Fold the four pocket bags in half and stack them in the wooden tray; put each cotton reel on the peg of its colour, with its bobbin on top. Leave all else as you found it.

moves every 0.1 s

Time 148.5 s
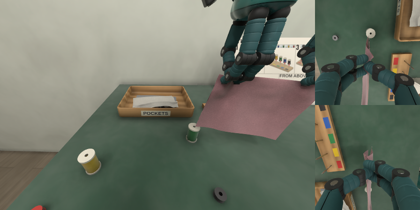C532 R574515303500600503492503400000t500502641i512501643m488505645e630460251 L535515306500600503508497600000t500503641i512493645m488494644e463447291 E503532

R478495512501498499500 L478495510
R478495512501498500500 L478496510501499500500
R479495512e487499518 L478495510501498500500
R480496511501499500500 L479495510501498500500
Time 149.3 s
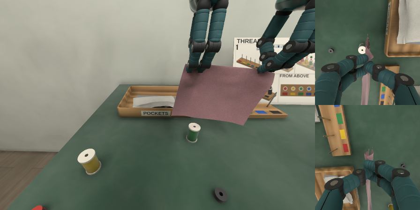C532 R560512311500600505495505400000t500502641i512501643m488505645e620462265 L520512313500600505505495600000t500503641i512493645m488494644e449444293 E503532

R499500500
hold
hold
hold
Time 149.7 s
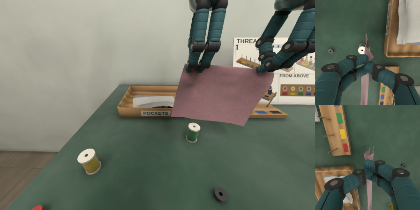C532 R559512311500600505495505400000t500502641i512501643m488505645e619462265 L520512313500600505504495600000t500503641i512493645m488494644e449444293 E503532

hold
R500500501 L499500501
R498500502 L497500502
R492500505501499500500 L492500505501500500500
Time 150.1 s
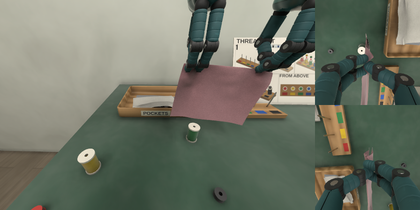C532 R559511307500600505494505400000t500502641i512501643m488505645e618461260 L520511310500600505505495600000t500503641i512493645m488494644e448443290 E503532

R487500508 L486500507502500500500
R482500511502499500500 L481500510502499499500
R478500513502499500500 L478500512502499499500
R476500514503499500500 L475501513502499500500
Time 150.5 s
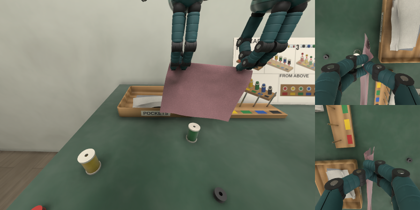C532 R551512317500600508497508400000t500502641i512501643m488505645e613463271 L511512318501600508503492600000t500503641i512493645m488494644e441443293 E503532

R476500514 L475500514502499501500
R476499514503499500500 L475500514502499500500
R475499515 L475500514503499500500
R475500515502499500500 L475500514503499500500
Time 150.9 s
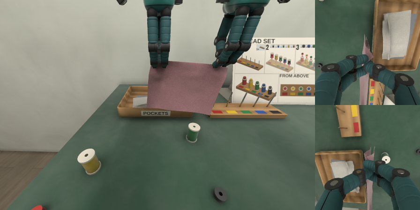C532 R540511319500599511497511401000t500502641i512501643m488505645e604463273 L501511320500599512503488599000t500503641i512493645m488494644e432442289 E503532

R476500515503499500500 L475500514502499500500
R476500515503499500500 L476500514502499500500
R477500515503499500500 L477500515503499500500
R480500517503499500500 L480500517503499500500
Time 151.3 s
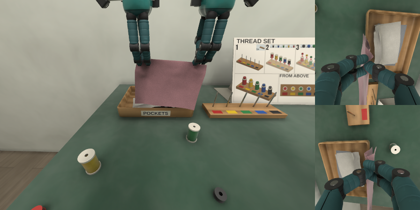C532 R530512330500599515500515401000t500501641i512501643m488505645e594464283 L490512330500599515501485599000t500503641i512493645m488494644e424443291 E503532

R483501519504500500500 L483501519503499500500
R487501522504500500500 L487501521504500500500
R489501524505500500500 L489501523505500500500
R491501525505500500500 L490501524505500500500
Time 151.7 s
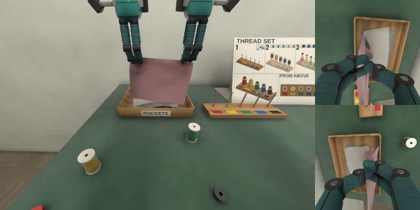C532 R524512340500598521500521402000t500501641i512501643m488505645e586464286 L485512340500598521500479598000t500503641i512493645m488494644e421445290 E503532

R492502524505500500500 L491502525504500500500
R492502524505500500500e485497504 L492502525504500500500
R492502524505500500500 L492502524505500500500
R493501524505500500500 L493502523505500500500
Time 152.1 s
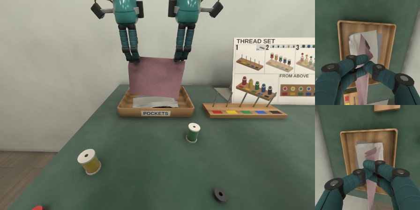C532 R521513350500596527500527404000t500501641i512501643m488505645e579463288 L481513350500596527500473596000t500503641i512493645m488494644e421447291 E503532

R494503522504500500500 L494503522505500500500
R497503520504500500500 L497504521504500500500
R499504519505500500500 L499504519504500500500
R499505518505500500500 L500505518504500500500e507502502
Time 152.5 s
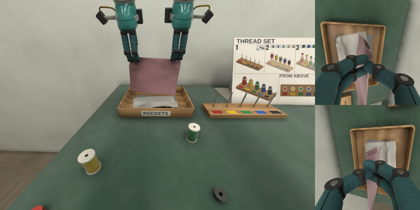C532 R520515359500595532500532405000t500501641i512501643m488505645e574465289 L480515359500595532501468595000t500503641i512493645m488494644e423449292 E503532

R500505517504500500500 L500505517504500500500
R500505517504500500500 L500505517504500500500
R500506518504500500500 L500506517504500500500
R500506518504500500500 L500505518504499500500
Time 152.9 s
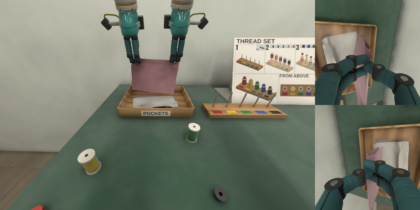C532 R519517367500593537500537407000t500501641i512501643m488504645e570466290 L480517367500593537500463593000t500503641i512493645m488494644e427451293 E503532

R500505517504500500500 L500505517504499500500
R500505517504500500500 L500505517504500500500
R500505516503500500500 L500506516504500500500
R500504514503500500500 L500505513503500500500
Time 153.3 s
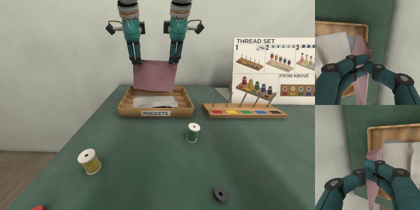C532 R519519374500591541500541409000t500501641i512501643m488504645e565468290 L480519374500591542500458591000t500503641i512493645m488494644e430454294 E503532

R500503510503500500500 L500503510
R501502506 L500501506502500500500
R500501503 L500501503
hold
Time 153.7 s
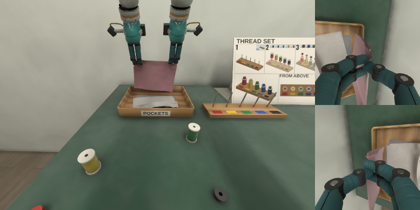C532 R520519372501590543499543410000t500501641i512501643m488504645e563467286 L480519372500590544501456590000t500503641i512493645m488494644e432455291 E503532

hold
hold
hold
hold
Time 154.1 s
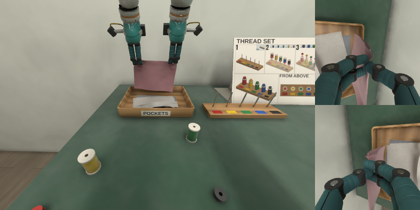C532 R519520376500590544500544410000t500501641i512501643m488504645e563468290 L480520376500590544500456590000t500503641i512493645m488494644e432456295 E503532

hold
hold
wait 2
R501501501 L500500501
R501502501 L501502501
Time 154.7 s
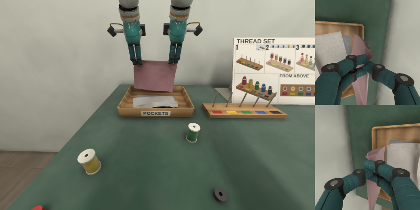C532 R520520376500590544500544410000t500501641i512501643m488504645e563468290 L480520376500590544500456590000t500503641i512493645m488494644e432456295 E503532

R501505501 L502505502
R502508502 L502508502
R503510502 L502510501
R503511501 L502511500
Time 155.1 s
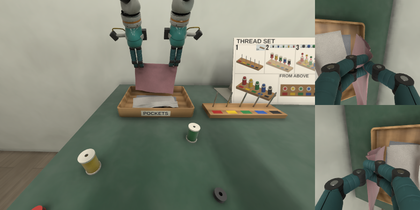C532 R520524377500590543500543410000t500501641i512501643m488504645e563470290 L481524377500590544500456590000t500503641i512493645m488494644e433458295 E503532

R502511498 L501511498
R500511495 L501511495
R500510493 L500510493
R500511492 L500510493
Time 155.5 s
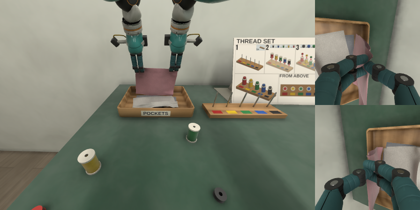C532 R521528375500590544500544410000t500501641i512501643m488504645e565473290 L481528375500590544500456590000t500503641i512493645m488494644e433459295 E503532

R500510492 L500510493
R500510492 L500510492
R500510492 L499509491
R500510491 L500510491
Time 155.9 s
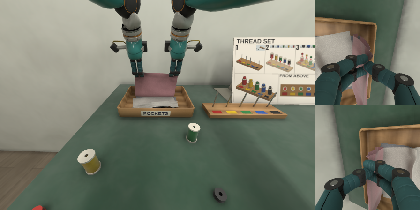C532 R521533371500590544500544410000t500501641i512501643m488504645e569475289 L481532371500590544500456590000t500503641i512493645m488494644e430460295 E503532

R500509491 L500509492
R500509492e508501499 L500509492
R500510492m500484492 L499509491
R499509491 L499510491
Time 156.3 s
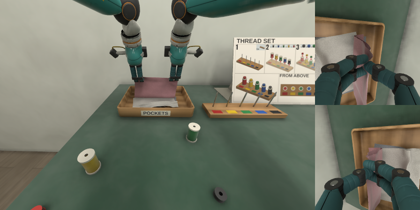C532 R521536363501590544499544410000t500501641i512501643m488504645e572475285 L481535364500590544501456590000t500503641i512493645m488494644e428460292 E503532

R499509491 L499509492
R500509491t500515491 L499509491
R500509491500500501500 L500509491
R499508491i500487494 L500509491
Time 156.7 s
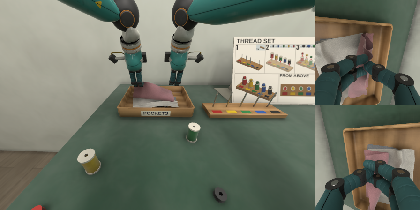C532 R520540364500590544500544410000t500503641i512501644m488497642e575478288 L481540364500590544500456590000t500503641i512493645m488494644e426462294 E503532

R499509491 L500509491
R499509491t500514491 L499508491
R499509491 L499508490
R500506494 L500506493
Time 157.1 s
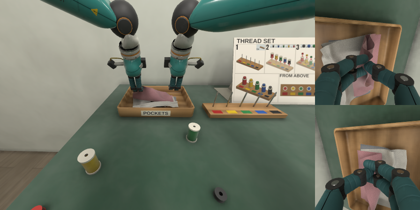C532 R520544360500590544500544410000t500503641i512501644m488497642e577480288 L481544360500590544500456590000t500503641i512493645m488494644e425463294 E503532

Ri500486493
Rt500510494i500490495m500494497
R500500500t500503498i500496498m500499500
Rt500497501i500501501m500504502
Rt500494502i500504502m500507503 L500499501
R500499501500500501500t500493502m500508503 L500498502500500499500
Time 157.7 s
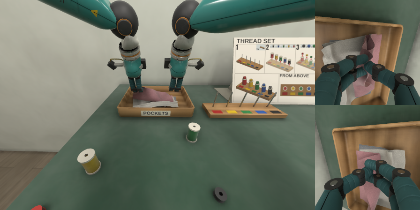C532 R520544360500590544500544410000t500501641i512504645m488499643e577481288 L481544360500590544500456590000t500503641i512493645m488494644e424463294 E503532

R500498502t500490503i500506502m500510504 L501496504499500498500
R501497503499500502500t500485503i500510502m500515504 L500495505499500498500
R500496503499500502500t500483504i500511502m500516504 L501495506499500498500
R501496503499500502500t500482503i500511501m500519504 L501494506499500498500
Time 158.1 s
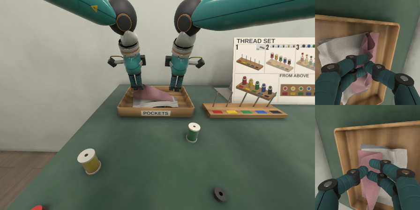C532 R520543361497590543498543410005t500489644i512512647m488509646e578480287 L481542362503590543499457590000t500503641i512493645m488494644e424463294 E503532

R500496503499500502500t500489502i500506500m500512502 L501494505499500497500
R501496503499500503500t500494501i500505500m500507500 L500494506499500497500
R500497503m500503500 L500495506499500498500
R501497503499500502500t500497501i500503500m500503500 L501495506499500498500
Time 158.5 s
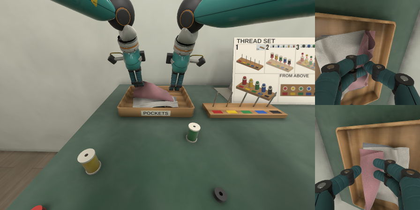C532 R520541362494591542497542409020t500481645i512518647m488518647e578480287 L481539365506591541497459591000t500503641i512493645m488494644e424463294 E503532

R500497503499500502500 L501495505499501498500
R500496503500500503500t500497501i500503500m500503500 L501494505499500497500
R500497503500500503500t500498500 L501494505499500497500
R500498504500500503500t500497500i500504500m500503500 L501493505500500497500
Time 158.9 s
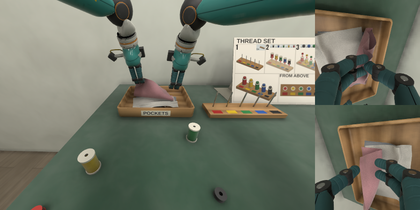C532 R520540363491591541495541409026t500478645i512521647m488521647e579480287 L482537367510591540496460592000t500503641i512493645m488494644e424463294 E503532

R500498504500500503500i500502499m500502499 L501494505500500497500
R499498503500500503500t500497500i500503499m500503499 L502494505500500496500
R500497503500500503500 L502494505500500496500
R500497504500500504500t500497500i500504500m500504500 L501493505500500497500
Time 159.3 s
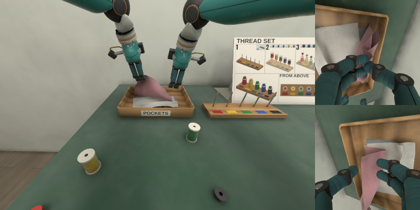C532 R520539365486590541494541409031t500475645i512524646m488524646e579480287 L483534369515591540494461592000t500503641i512493645m488494644e423463294 E503532

R499498504501500504500 L501494504500500497500
R499499503501500503500t500496500i500504500m500504500 L502494504500500497500
R499498503500500503500 L502494504500500497500
R500498503t500498500 L501495503500500498500
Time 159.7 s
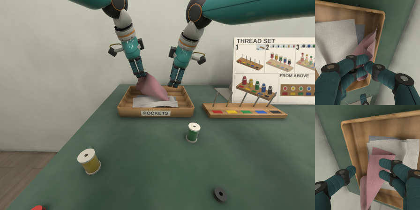C532 R519538366482589541491541409039t500471645i512528646m488527646e580481287 L484532370518590540492461592000t500503641i512493645m488494644e423463294 E503532

R500499502500500501500 L500498502
L500499501500500499500
hold
hold
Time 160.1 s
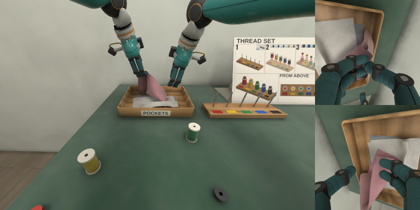C532 R519538367482589542491541409040t500471645i512528646m488528646e580481287 L483531371519590540492461592000t500503641i512493645m488494644e423463294 E503532

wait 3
R500500500500500501500
R500499500499499502500 L500499500
R501499500498499504500 L501497500
R501498500498499506500t500499500i500501500m500501500 L501495500
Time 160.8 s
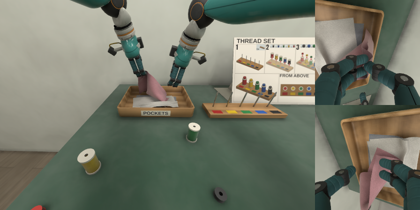C532 R519538367478589540491539408040t500471645i512528646m488528646e580481287 L484531371519590540492461592000t500503641i512493645m488494644e423463294 E503532

R501497500497498508500 L500494500
R501496501497498509500 L500494500
R501497501497498509500 L500494500
R501498501497498508500 L500494500
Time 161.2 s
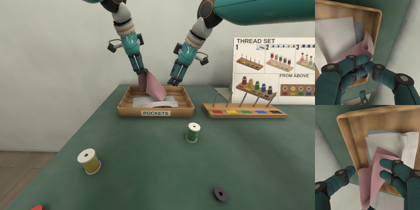C532 R519537367466587535489534406041t500470645i512529646m488529646e583483286 L484528371519590540492461592000t500503641i512493645m488494644e423462294 E503532

R502497501497498508500 L499494500
R501497500497498509500t500499500i500501500m500501500 L499494500
R501498500497499509500 L500494500
R501497501497498509500 L500494501
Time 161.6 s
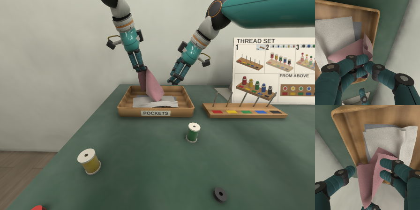C532 R520535367455584531487528405042t500470645i512529646m488529646e584486285 L484526371519590540492461592000t500503641i512493645m488494644e422461293 E503532

R501497501497498509500 L500494501
R501498501497498508500 L500494500
R501498500497498508500 L500494500
R501497500497498508500t500499500i500501500m500501500 L500494500
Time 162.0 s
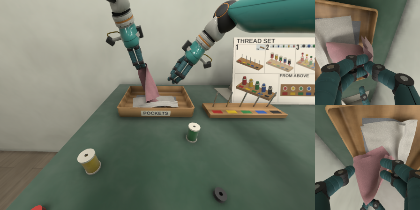C532 R520534367443579525487522403043t500469645i512530646m488530646e584488284 L484523371519590540492461592000t500503641i512493645m488494644e422459293 E503532

R501498500497498508500 L500494500
R500498501497499508500 L500495500
R500499501498499505500 L500497500
R500500500499499502500 L500498500
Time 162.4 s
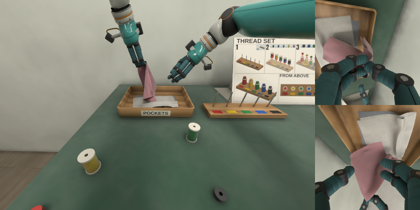C532 R520533367435573521487516402044t500469645i512530646m488530646e582489284 L484521371519590540492461592000t500503641i512493645m488494644e422458293 E503532

hold
R500500500
hold
hold
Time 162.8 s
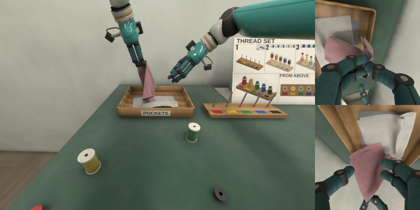C532 R520533367435573520487516402044t500469645i512530646m488530646e582489284 L484521371519590540492461592000t500503641i512493645m488494644e422458293 E503532

hold
hold
hold
hold
hold
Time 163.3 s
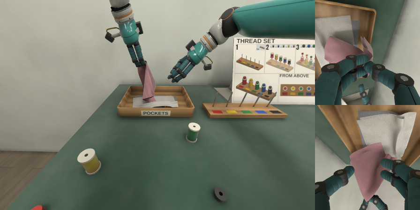C532 R520533367435573520488516402044t500469645i512530646m488530646e582489284 L484521371519590540492461592000t500503641i512493645m488494644e422458293 E503532

hold
R500500499499501501500
R499500498499503501500t500501500
R498500495498506501500t500501500
R497499492497509501500
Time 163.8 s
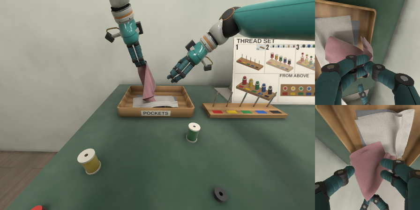C532 R519533366435573522483514403044t500469645i512530646m488530646e584490283 L484521371519590540492461592000t500503641i512493645m488494644e422458293 E503532

R497499491497511502500i500499500m500499500
R496499490496512502500i500500501m500499500e518500493
R495499489496512502500i500499500
R495498490496512502500
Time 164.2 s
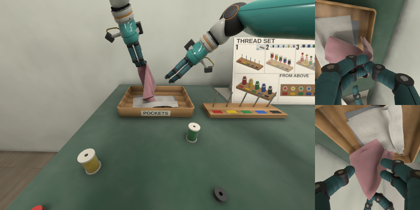C532 R518531358438573530465509407043t500469645i512530647m488530646e591490276 L484520367520590540493461592000t500503641i512493645m488494644e422457290 E503532

R495500489496512502500t500501500m500499500
R495499490496512502500m500499500
R496499490496512503500t500504500i500497500m500497500
R495499490495512503500t500501500i500500501m500500501
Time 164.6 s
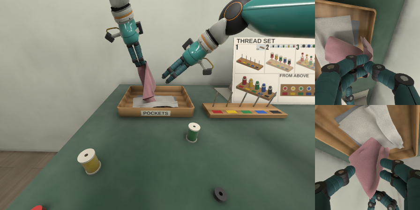C532 R516532358442573537449503414041t500471645i512529646m488529646e596491278 L484521371519590540492461592000t500503641i512493645m488494644e422458293 E503532

R494499490495512502500t500504500i500497500m500497500
R493499491496512502500t500499500i500499500m500501500
R491501492496512502500i500499500m500500499
R488503493496512502500
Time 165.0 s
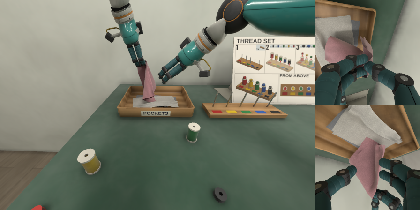C532 R513532354447573542434496425038t500472645i512527647m488528647e597491278 L484521371519590540492461592000t500503641i512493645m488494644e422458293 E503532

R486503494496512502500
R485504495496512502500
R485504495495512502500m500499501
R485504495495512501500i500499500m500501501
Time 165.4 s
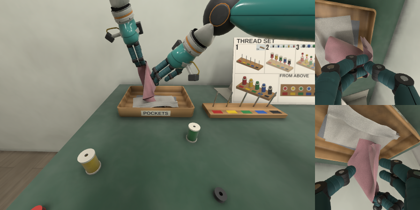C532 R507534352453575547422490438039t500471645i512528647m488528646e593493279 L484521371519590540492461592000t500503641i512493645m488494644e422458293 E503532

R486503496496511501500t500504499i500497499m500498500
R487503496497510502500t500501500i500499500m500499500
R492502497498507501500
R496501498i500501500
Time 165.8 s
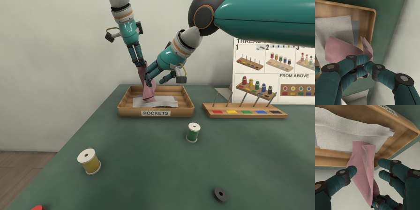C532 R502535350459576550414486451037t500473645i512526647m488527647e588495280 L484521371519590540492461592000t500503641i512493645m488494644e422458293 E503532

R499500500500501500500
hold
R500500500
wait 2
R499501500
R499502501
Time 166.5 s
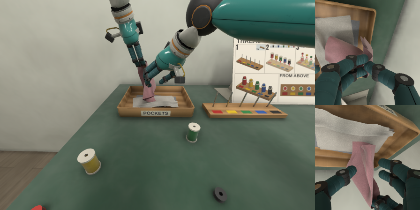C532 R502535350459576550414486451037t500472645i512527646m488527647e588495281 L484521371519590540492461592000t500503641i512493645m488494644e422458293 E503532

R498504503
R497506505
R496508505
R496508506
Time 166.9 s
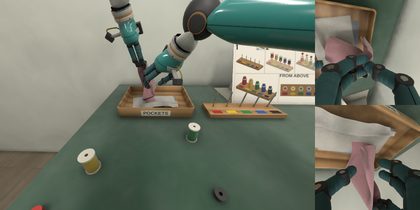C532 R500537352459576550414486451037t500472645i512527646m488527647e586496281 L484521371519590540492461592000t500503641i512493645m488494644e422458293 E503532

R496508506
R496508506
R496508506
R495508506
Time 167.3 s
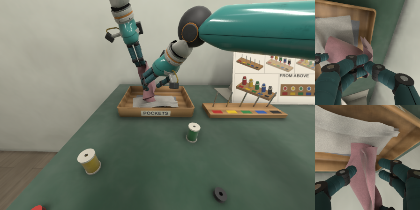C532 R499541355459576550414486451037t500472645i512527646m488527647e582497281 L484521371519590540492461592000t500503641i512493645m488494644e422458293 E503532

R496508506
R497507505
R497504503
R498502501
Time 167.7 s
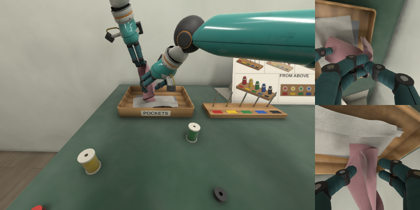C532 R497544357459576550414486451037t500472645i512527646m488527647e580498282 L484521371519590540492461592000t500503641i512493645m488494644e422458293 E503532

R500501501
hold
hold
Rt500504500i500496500m500496500
Rt500505500i500495500m500495500
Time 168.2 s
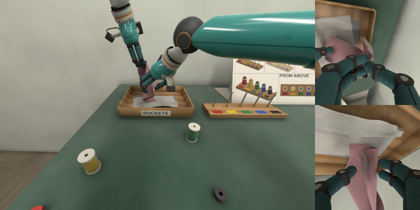C532 R497544357459576550414486451036t500473645i512526646m488527647e579498282 L484521371519590540492461592000t500503641i512493645m488494644e422458293 E503532

Rm500495500
Rt500505500i500495500m500495500
Rt500505500i500495500m500495500
Ri500495500m500495500
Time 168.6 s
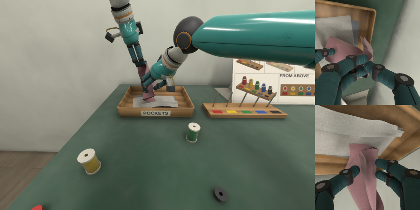C532 R497544357459576550414486451024t500479645i512520646m488520647e579498282 L484521371519590540492461592000t500503641i512493645m488494644e422458293 E503532

Rt500505500i500495500m500495500
Rt500505500i500495500m500495500
Ri500495500m500495500
Rt500505500i500495500m500495500
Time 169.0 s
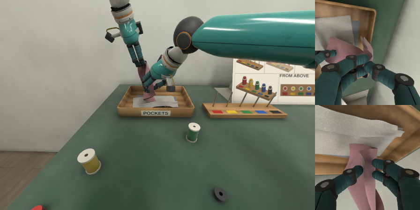C532 R497544357459576550414486451013t500485645i512515647m488515647e579498282 L484521371519590540492461592000t500503641i512493645m488494644e422458293 E503532

Rt500505500i500495500m500495500
Ri500495500m500495500
Rt500505500i500495500m500495500
Rt500505500i500495500m500495500
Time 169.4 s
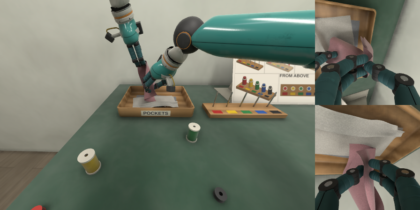C532 R497544357459576550414486451002t500490645i512509647m488509647e579498282 L484521371519590540492461592000t500503641i512493645m488494644e422458293 E503532

Ri500495500m500495500
Rt500505500i500495500m500494500
Rt500505500i500495500m500494500
Ri500494500
